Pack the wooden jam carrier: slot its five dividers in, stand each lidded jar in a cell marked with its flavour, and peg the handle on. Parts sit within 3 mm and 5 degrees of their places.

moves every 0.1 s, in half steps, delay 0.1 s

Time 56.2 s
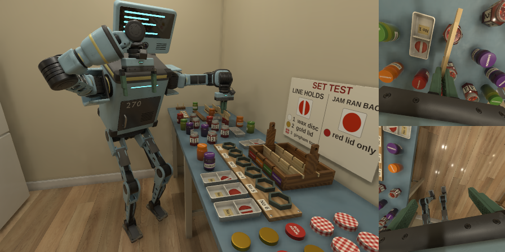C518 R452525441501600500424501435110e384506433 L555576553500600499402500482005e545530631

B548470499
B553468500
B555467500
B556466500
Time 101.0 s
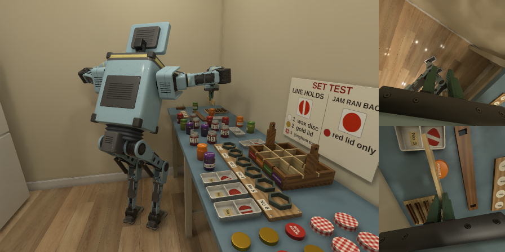C518 R547575657500600502402500482005e557520580 L365555680500600500588500547022e292525667

hold
hold
B499499499
B494495493
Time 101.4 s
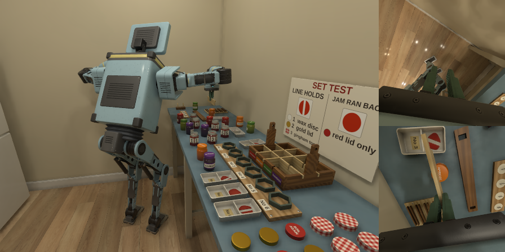C518 R547575656500600501402500482005e557520579 L365555680500600500588500547022e292524667

B485489482
B474481469
B465475459
B459472454
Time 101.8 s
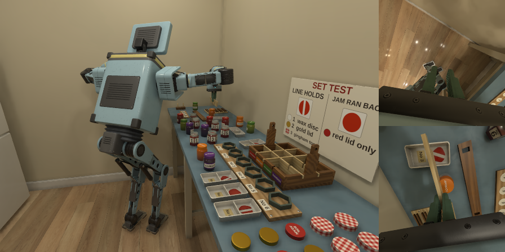C518 R552575642500600501401500487005e559520564 L372556676500600500590500543022e299525666

B457471452
B460473454
B467476460
B475482470
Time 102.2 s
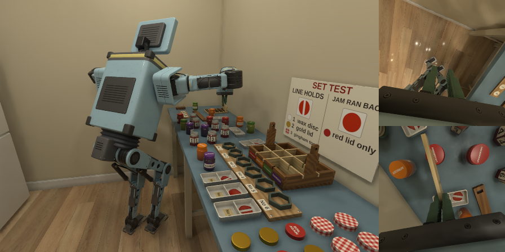C518 R565575599500600502400500501005e560521522 L391555657500600500596500529022e317525659

B485489482
B494496493
B496495493
B491489485
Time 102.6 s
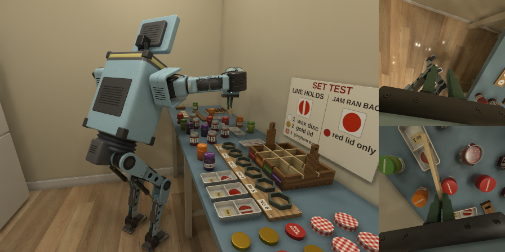C518 R569575580500600502400500507005e559521503 L399555649500600501597500523022e326524656

B484481475
B478474467
B474469462
B472468459
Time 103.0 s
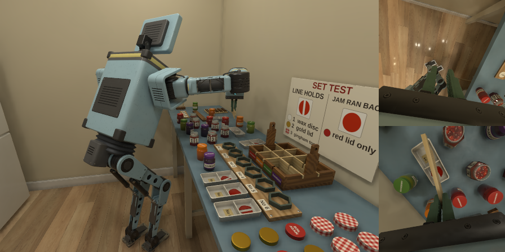C518 R574575561500600501401500514005e559520485 L409555642500600500599500517022e336525652

B472468458
B473469460
B476473464
B481478471
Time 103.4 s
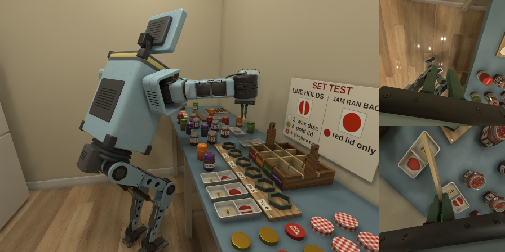C518 R580575523500600501403500526005e556521450 L426555623500600500600500505022e355525644

R499500504 B486484479
B493491488
hold
hold
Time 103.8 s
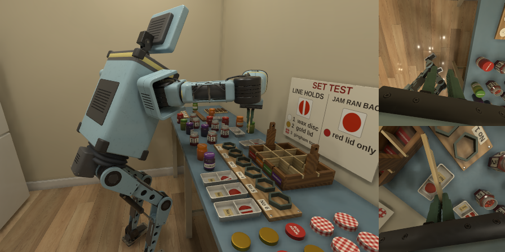C518 R581575503500600502405500532005e552521431 L434555613500600500600500498022e365524638

hold
hold
hold
hold
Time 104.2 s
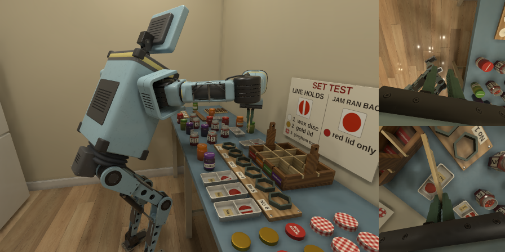C518 R581575503500600501405500532005e552521431 L434555614500600500600500498022e365524638

hold
R501474498
R502446494500502500500
R508420479500508500500
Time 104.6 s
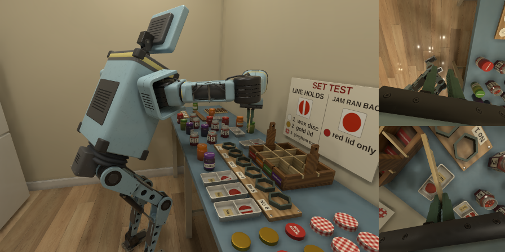C518 R581573503500600501405500532005e552520431 L434555613500600500600500498022e365525638

R514412463500516500500
R521422438501526498500
R527448418501532498500
R533472408503536499500
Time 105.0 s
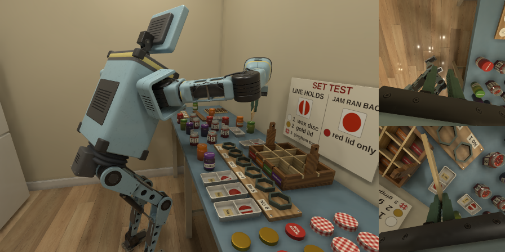C518 R583556495501600502410500543005e549517427 L434555613500600500600500498022e365524638

R534490404503538499500
R532498403501538498500
R532500405501538498500
R534498406501538498500
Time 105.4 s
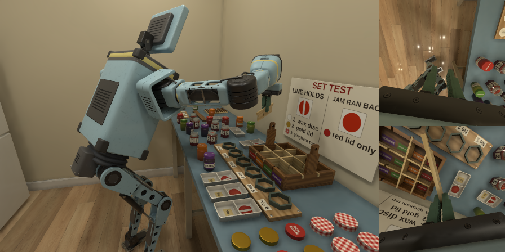C518 R590552474503600503425500566005e543521415 L434555613500600500600500498022e365525638

R534500406501538498500
R532500405499538497500
R532500405499538497500
R534506406501538498500
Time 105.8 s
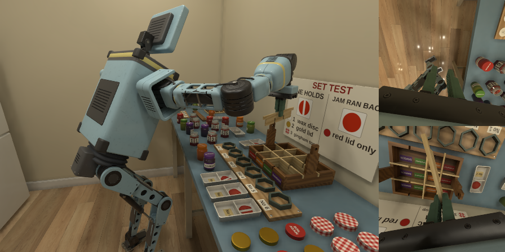C518 R597552453504600503447500585005e537524408 L434555613500600500600500498022e365525638

R534518406501536498500
R530540411499534497500
R525564424499530497500
R519586445499522497500
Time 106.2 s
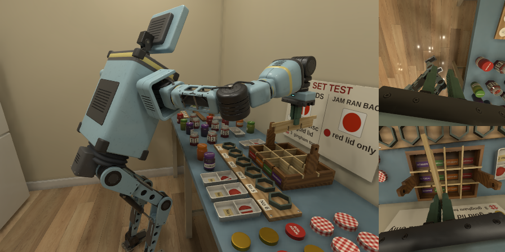C518 R604557433506600502472500596005e533526404 L434555613500600500600500498022e365525638

R513594466501512498500
R505582482500506500500
R500556494
R499528502
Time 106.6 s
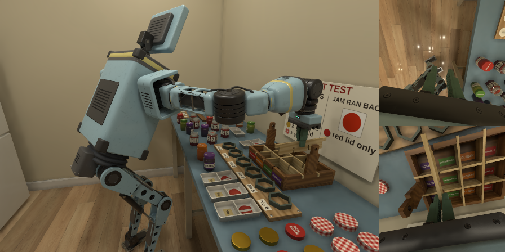C518 R607575425507600501483500599005e530529401 L434555613500600500600500498022e365525638

R499508502
Re499512497
R500500500
R500502500501500498500
R500514500
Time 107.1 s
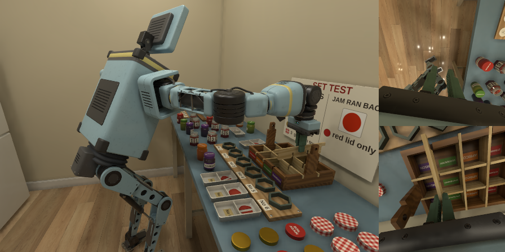C518 R606579425507600501483500599005e530529400 L434555613500600500600500498022e365524638

R499526497503502497500
R498530499503502493500
R496528499501500492500
R496526499502500494500
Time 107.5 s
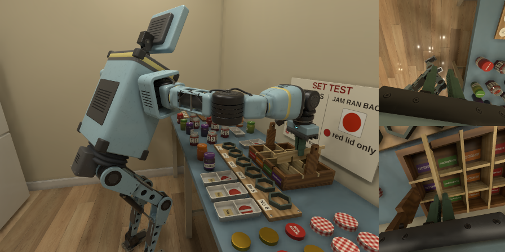C518 R606583424510599502484499599005e528530399 L434555613500600500600500498022e365525638

R497524501502500494500
R496518500
R494512498501500496500
R492506499501500498500
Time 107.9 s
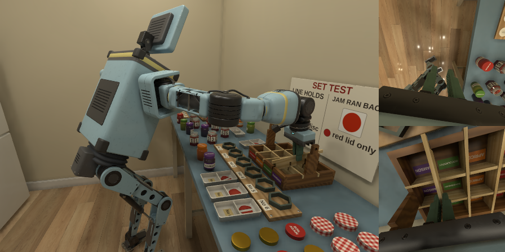C518 R606588424514599503484499599005e525530397 L434555613500600500600500498022e365525638

R490502498499500502500
R492508499498500510500
R496514499497500518500
R498518499497500520500
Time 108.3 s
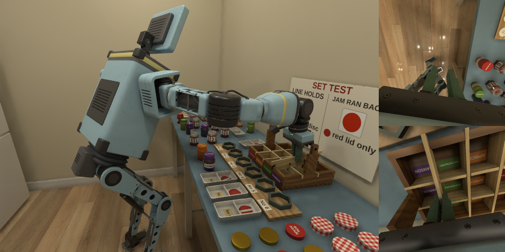C518 R605589424513599503484499599005e525530397 L434555613500600500600500498022e365524638

R500518500497500518500
R500516500
R501514498499500504500
R502516501
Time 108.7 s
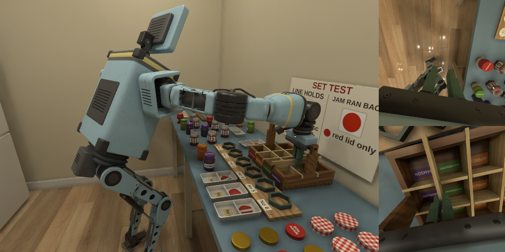C518 R605593424502600501484499599005e531530402 L434555613500600500600500498022e365525638

R502518501
R502516501
R500516500
R502514501
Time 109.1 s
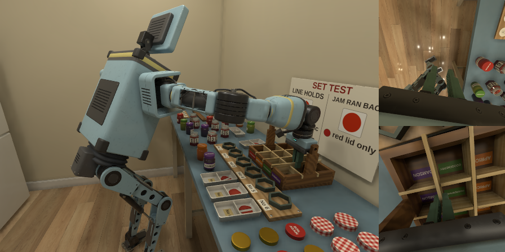C518 R606597424501600501484499599005e532530402 L434555613500600500600500498022e365525638

R500512500
hold
hold
R500504500500498500517
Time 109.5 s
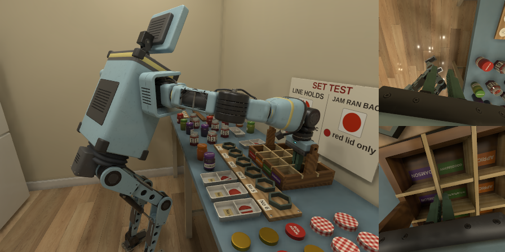C518 R606598424501600501484499599005e532530403 L434555613500600500600500498022e365524638

hold
hold
hold
R499500502
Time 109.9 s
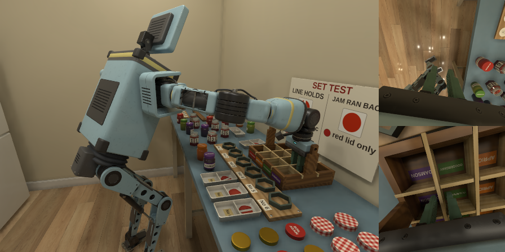C518 R606599424501600501484499599022e532530403 L434555613500600500600500498022e365525638

hold
hold
hold
R500474500
R499448502500500500540
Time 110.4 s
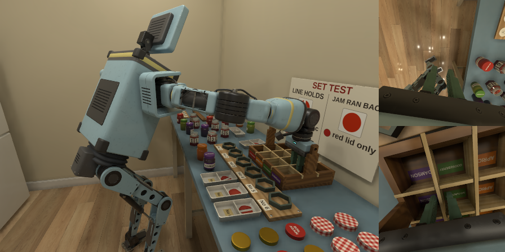C518 R606599424501600501484499599022e532530403 L434555613500600500600500498022e365525638

R491428512500500500540
R480424525499500502540
R458446548499498504529
R441474570499496504500
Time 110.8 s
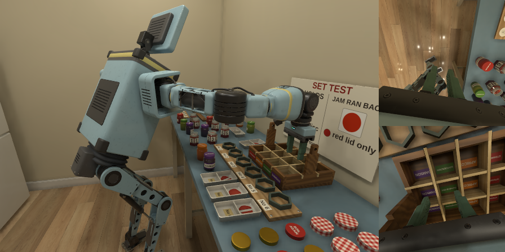C518 R603584428501600501483499599060e531529401 L434555613500600500600500498022e365524638

R433488581498494506500
R430492585500494506500
R430496585500496506500e503504503
R430498585500496506500e510504508
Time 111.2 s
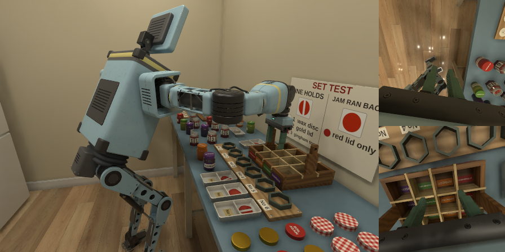C518 R590581443498600500480500598068e529529399 L434555613500600500600500498022e365525638

R429496586500494506500
R429494586500494506500
R430496585500494506500
R430496583500494506500
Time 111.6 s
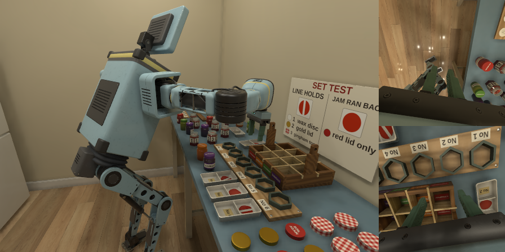C518 R573580464494600498475500597068e531529402 L434555613500600500600500498022e365525638

R430496583500494506500e535492537
R430496583500496506500e541488543
R430496585500496506500e545486551
R430496585498494506500e548486559
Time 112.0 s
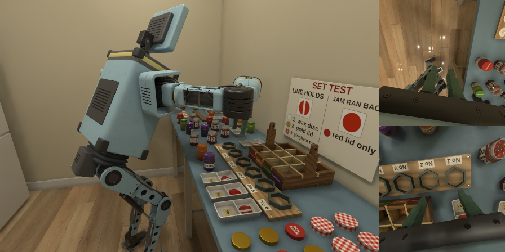C518 R558579482490599497472500596068e539527410 L434555613500600500600500498022e365524638

R430494583498494506500e545486566
R432494583500494506500e544488576
R432494583500496506500e542486582
R430494583498496506500e540484588
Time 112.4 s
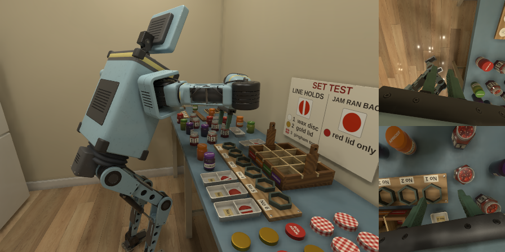C518 R543578501486599495468500595068e549524424 L434555613500600500600500498022e365525638

R430494583499494504500
R430496583500494504500
R430494585500494506500
R432494583498496506500
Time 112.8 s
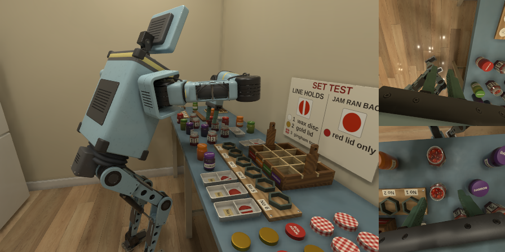C518 R528577519483598493464500593068e557522445 L434555613500600500600500498022e365525638

R432496583498496506500e506486609
R430496583500494506500
R432494583500494504500
R434498580499496504500
